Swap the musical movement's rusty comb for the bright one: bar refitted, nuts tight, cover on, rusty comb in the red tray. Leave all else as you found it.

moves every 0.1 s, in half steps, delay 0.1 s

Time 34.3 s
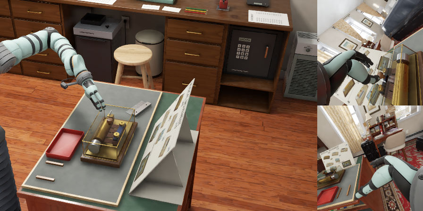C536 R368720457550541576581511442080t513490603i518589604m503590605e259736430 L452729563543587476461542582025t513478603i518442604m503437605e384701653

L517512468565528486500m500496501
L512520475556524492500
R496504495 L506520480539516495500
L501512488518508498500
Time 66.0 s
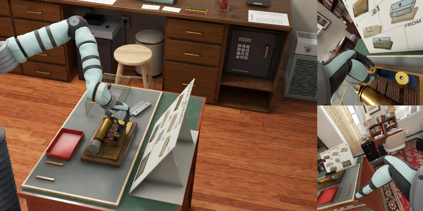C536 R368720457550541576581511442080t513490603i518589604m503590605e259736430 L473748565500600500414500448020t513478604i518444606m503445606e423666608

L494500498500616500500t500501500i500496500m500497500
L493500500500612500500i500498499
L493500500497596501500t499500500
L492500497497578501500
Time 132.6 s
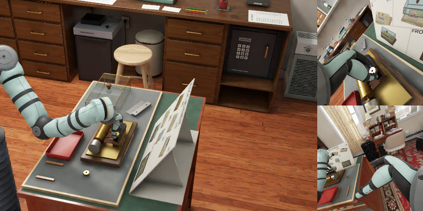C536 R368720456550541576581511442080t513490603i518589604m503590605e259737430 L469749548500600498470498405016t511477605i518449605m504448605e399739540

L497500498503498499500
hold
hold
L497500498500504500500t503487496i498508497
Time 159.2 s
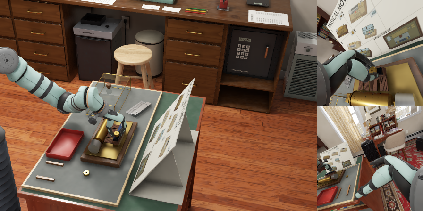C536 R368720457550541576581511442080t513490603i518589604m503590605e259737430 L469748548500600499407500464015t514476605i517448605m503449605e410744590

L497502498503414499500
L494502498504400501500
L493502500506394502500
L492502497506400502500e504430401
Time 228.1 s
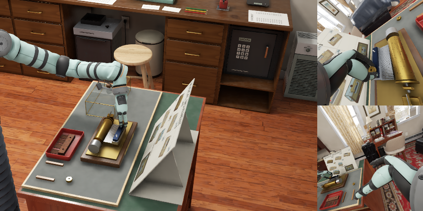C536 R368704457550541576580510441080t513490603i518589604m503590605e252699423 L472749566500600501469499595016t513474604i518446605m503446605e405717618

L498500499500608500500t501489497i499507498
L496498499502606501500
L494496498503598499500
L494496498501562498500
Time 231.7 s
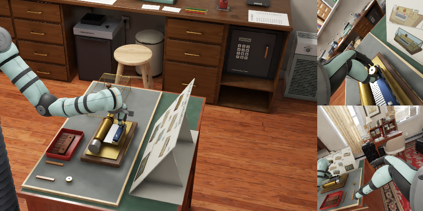C536 R368704457550541576580510441080t513490603i518589604m503590605e252699423 L473748565500600500481500402028t513481604i518441605m503441605e399728562

hold
L498500499500502500500i500505500m500505500
Lt500496500i500506500m500505500
L496500499500502500500t500501500i500506500m500505500
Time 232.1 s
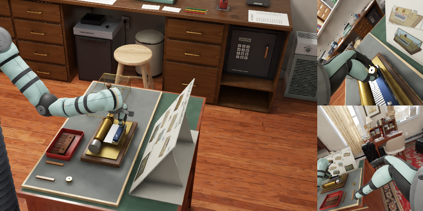C536 R368704457550541576580510441080t513490603i518589604m503590605e252699423 L473748565500600500480500402019t513477605i518445606m503445605e399728562

L496500499500504500500t500499500i500502500m500501500
L497500498500526500500t500493498i499504498m500501499e500514536
L497500498501564498500t501488496i499506497m500501498
L497500498501590498500t501487496i499507497m500503498
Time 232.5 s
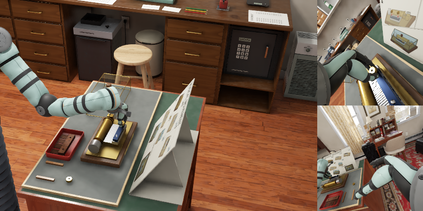C536 R368704456550541576580510441080t513490603i518589604m503590605e252699423 L473748565500600500465500406017t513476604i518447606m503447605e398730564

L496500499500598500500i500508498m500504499
L496500499500600500500i500508498e502502655
L496500499500600500500t499489497
L496500499499600502500
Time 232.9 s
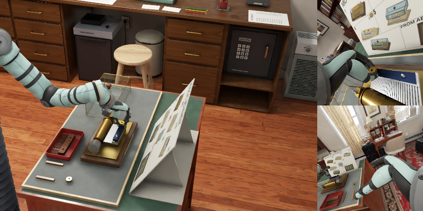C536 R368704457550541576580510441080t513490603i518589604m503590605e252699423 L473749565501600501411501455016t514475604i518447605m503447605e396736588

L497500498499600502500
L496500499499602502500
L496498499499602502500e506444598
L497500501499600502500
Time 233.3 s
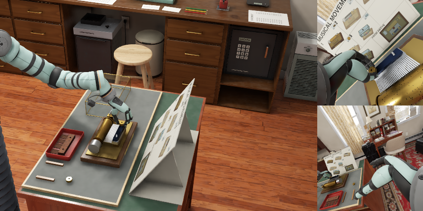C536 R368704457550541576580510441080t513490603i518589604m503590605e252699423 L472749565500600501404500530016t513475604i518447606m503447606e396729614

L497500501497598501500
L498498499497598501500e520468509
L500498500500598500500m501505497
L498500499500600500500
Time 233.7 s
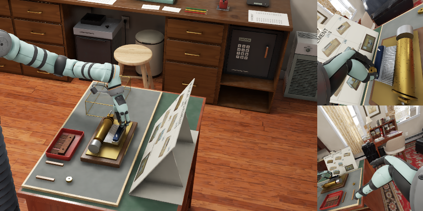C536 R368704457550541576580510441080t513490603i518589604m503590605e252699423 L472749565500600501451500587016t512475604i518447606m503447606e400719622

L498500499499600502500e553470446
L498498499499600502500
L498498499500600500500
L497498498503600499500
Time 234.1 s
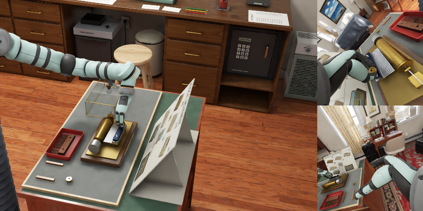C536 R368704457550541576580510441080t513490603i518589604m503590605e252699423 L472749566501600499525500597016t513475604i518447605m503447604e411712613

L494496498503598499500
L494496498502576501500m500504499
L492496497502536501500
L491494499503510499500
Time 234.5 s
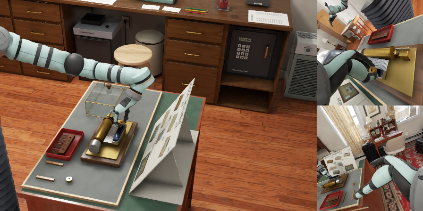C536 R368704457550541576580510441080t513490603i518589604m503590605e252699423 L473749566500600499575501566016t513476604i518447605m503447604e421702596

hold
L491496499
L491496499501498498500t499494499i500504499m500502500
L492496497501496498500t500499500i500500501m500501500
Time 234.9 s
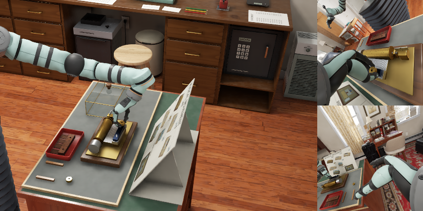C536 R368704457550541576580510441080t513490603i518589604m503590605e252699423 L473749566500600500578500563016t513476604i518447605m503447605e421701594

L494496498500470500500t500501500i500499500m500499500
L494496498500428500500t500501500i500498500m500498500
L496496499500398500500t500501499i500498499m500497499e455548585
L497496501498390499500t500501500i500497500m500496500
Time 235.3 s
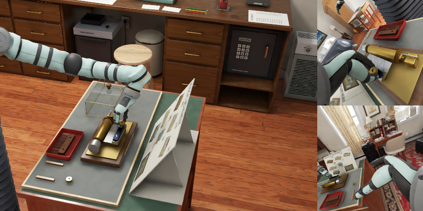C536 R368704456550541576580510441080t513490603i518589604m503590605e252699423 L473748565500600501550499587021t513479605i518446606m503446605e418705602

L497498501498388499500t500502500i500497500m500496500
L496500499498388499500t500502500e441538566
L498500499498388499500t500501500i500497500m500498500
L498500499498388499500e457526536
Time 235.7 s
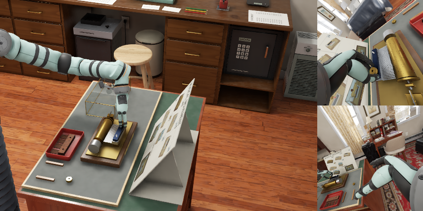C536 R368704457550541576580510441080t513490603i518589604m503590605e252699423 L472748565500600501468499595026t513481604i518443606m503442605e406715620

L498502496498390499500m500499500
L498502496498390499500e480532491
L499502497500388500500
L501502496500388500500
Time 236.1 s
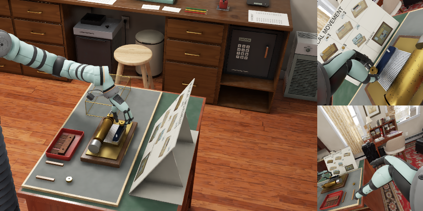C536 R368704457550541576580510441080t513490603i518589604m503590605e252699423 L472748566500600499408500539027t513481604i518441606m503441605e399720623

L499502494501388498500e504544418
L498502496503388499500
L498502496502388501500
L498502496502386501500
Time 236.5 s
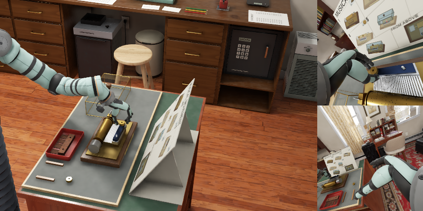C536 R368704457550541576580510441080t513490603i518589604m503590605e252699423 L473748566501600498410500456027t513481604i518441606m503441605e399731604

L498504496504388501500
L497504498504388501500e513468359
L493504496504414501500
L491504492504460501500e512474460
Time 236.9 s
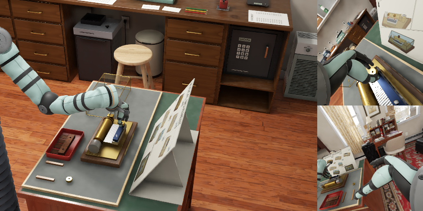C536 R368704456550541576580510441080t513490603i518589604m503590605e252699423 L474748566501600498472498404028t513481604i518441606m503441605e399731569

hold
hold
hold
hold
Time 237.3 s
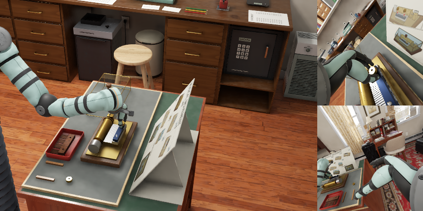C536 R368704457550541576580510441080t513490603i518589604m503590605e252699423 L473749566501600499481500402028t513481604i518441606m503441605e399728561

hold
hold
hold
L496498499t500497500i500504500m500502501
L496498499500502500500t500495500i500506500m500504501
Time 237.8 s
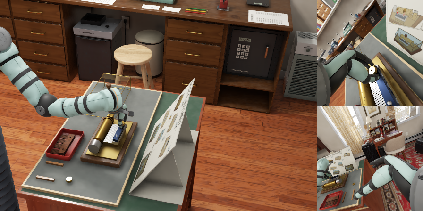C536 R368704456550541576580510441080t513490603i518589604m503590605e252699423 L473749565501600500481500402028t513481604i518441606m503441605e399728561

Li500507500m500505500
L496500499500502500500t499495500i500507500m500506500
Lt499498500i499502499m500506499
L497502498500510500500t500501500m500505500
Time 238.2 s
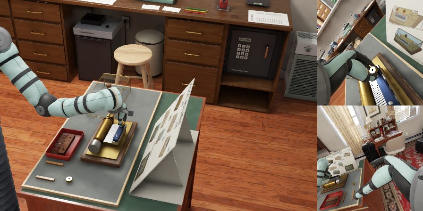C536 R368704457550541576580510441080t513490603i518589604m503590605e252699423 L473748566501600500480500402019t513477605i518446606m503446605e399728562

L497502498500544500500t500498500i499505499m500501500e497524558
L497500498500580500500t500493498i500508498m501501499
L497500498501596498500t500488497i500510498m501502499
L497502498500600500500t501486496i500511497m501504498e501514650
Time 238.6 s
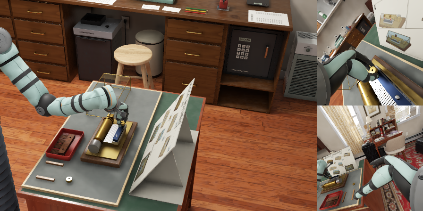C536 R368704456550541576580510441080t513490603i518589604m503590605e252699423 L473748566501600500450500414017t513477605i518447606m503448606e396733571

L497500498500600500500
L495500497500600500500
L495500497499600502500m500504498
L497500498499600502500
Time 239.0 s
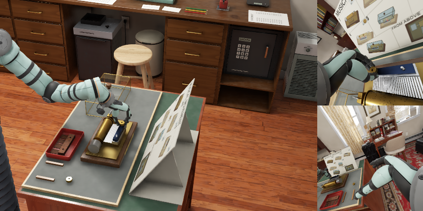C536 R368704457550541576580510441080t513490603i518589604m503590605e252699423 L473748565501600501407501463016t513476604i519447606m504448605e395735599

L497500498499600502500
L496500499499600502500e508444585
L496500499497598501500
L496500499497598501500e519464525
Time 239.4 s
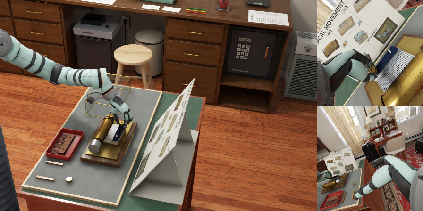C536 R368704457550541576580510441080t513490603i518589604m503590605e252699423 L472749565500600501412500547015t512475604i519447606m503447605e397724619

L497498501499600502500
L498498499499598502500e539474474
L498500499499598502500
L497500498500600500500
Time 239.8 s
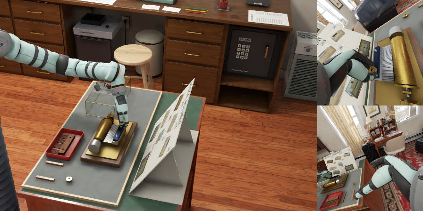C536 R368704457550541576580510441080t513490603i518589604m503590605e252699423 L472749566501600501468500595015t512475604i519447606m503447605e403717620

L496498499500598500500
L496498499502598501500
L494498498503600499500
L493496500501592498500
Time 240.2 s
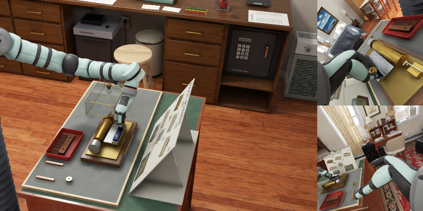C536 R368704457550541576580510441080t513490603i518589604m503590605e252699423 L472749566500600500543500590015t512476604i519448606m503447605e415708607

L493496500500556500500
L491496499503518499500
hold
hold
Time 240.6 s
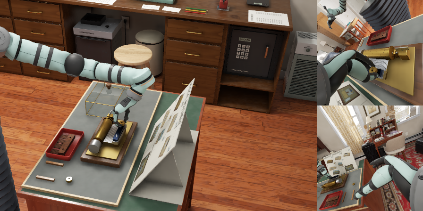C536 R368704456550541576580510441080t513490603i518589604m503590605e252699423 L473749566500600499578500563016t513476604i519448606m503448605e421702595

Lt502490498i499508498m500503499
L493496500500488500500t501497499i500503499m500501499
L493496500500448500500t500501500i500499500m500499500
L494494498501410498500t500501500i500499500m500498500e462544578
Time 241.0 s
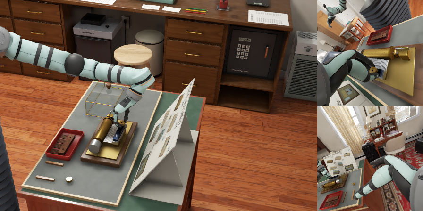C536 R368704457550541576580510441080t513490603i518589604m503590605e252699423 L473748566500600500575500566016t513477605i519448606m503448605e421702596

L497494501499392497500t500501500i500497500m500497500
L497498501498388499500t501501500i500497500m500497500
L497498501498388499500t500504499i500493499m500495500e440542568
L497500498498388499500t500502499i499494499
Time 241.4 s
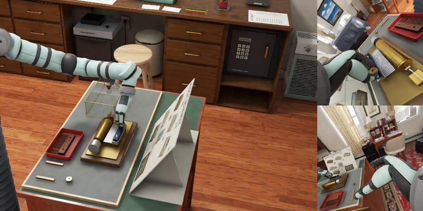C536 R368704457550541576580510441080t513490603i518589604m503590605e252699423 L472748566500600501510499600021t513479605i519445606m503445605e410712614

L498500496498388499500t500501500
L499500497498390499500i499499500e461526526
L499502497498390499500m500499500
L498502496498390499500e482536481
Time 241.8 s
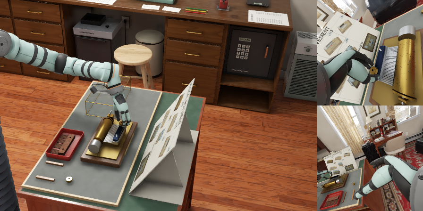C536 R368704457550541576580510441080t513490603i518589604m503590605e252699423 L472748566500600501432499573028t513481604i518440605m503441605e400718624

L499500494498388499500
L499500494500388500500
L499500494501388498500e503544406
L501502496503386499500
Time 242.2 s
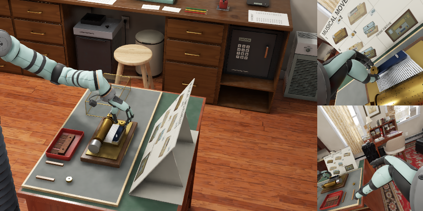C536 R368704457550541576580510441080t513490603i518589604m503590605e252699423 L473748566500600499400500497028t513481605i518440605m503441605e399727614

L498502496502388501500
L496504495503388499500
L496504495503388499500
L495504497504396501500e515460373
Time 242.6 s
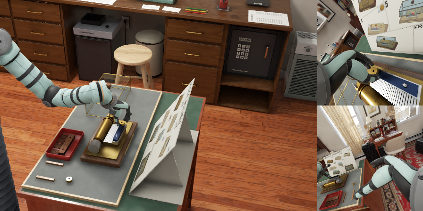C536 R368704457550541576580510441080t513490603i518589604m503590605e252699423 L473748566500600498437499423028t513481605i518440605m503441605e398734581

L492504494504436501500
hold
hold
hold
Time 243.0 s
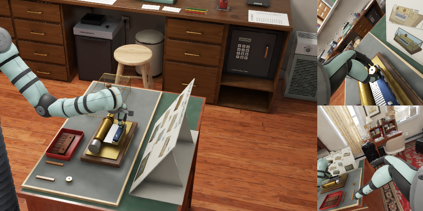C536 R368704456550541576580510441080t513490603i518589604m503590605e252699423 L473749565501600499481499402028t513481605i518441605m503441605e399729561

L497500498502500501500
Lt500497500i500503500m500502500
Lt500494500i500505500m500504500
L498500499500502500500i500505500m500504500
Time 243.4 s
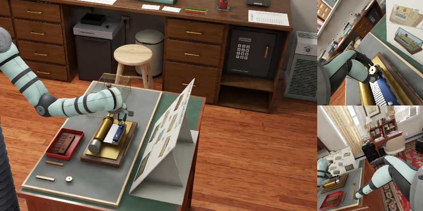C536 R368704457550541576580510441080t513490603i518589604m503590605e252699423 L473749565500600500481500402027t513480605i518441605m503441605e399728561

Lt499495500i500505500m500504500
L496500499500502500500t499500500i500506500m500504500
Li500501500m500504501
L497500498501510498500m500504500
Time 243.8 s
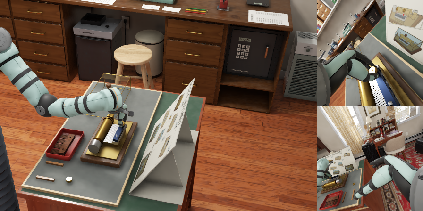C536 R368704457550541576580510441080t513490603i518589604m503590605e252699423 L473748566500600500480500402019t513477605i518446606m503446605e399728561

L498500499501544498500m500505500
L497500498500580500500t500494499i500506499m500501499
L497500498500596500500t501489497i500508498m500502498
L497502498500600500500t501486496i499510497e502510655
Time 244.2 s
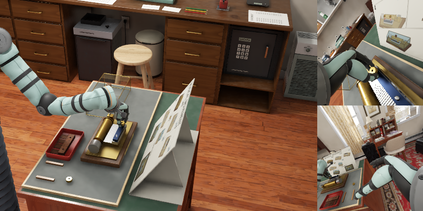C536 R368704456550541576580510441080t513490603i518589604m503590605e252699423 L473748566501600500458501409018t513478605i518446606m503448606e397733572

L496500499500602500500t501486496m500504498
L494500498499602502500i499509497
L494500498499600502500
L496500499499600502500i500510497m501504499
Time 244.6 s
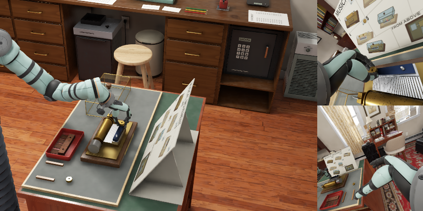C536 R368704457550541576580510441080t513490603i518589604m503590605e252699423 L473749565501600501404501472016t514476604i518447606m503448605e396734601

L496500499499602502500t500488497
L496500499499600502500
L496500499497600501500
L496500499497600501500e515468520
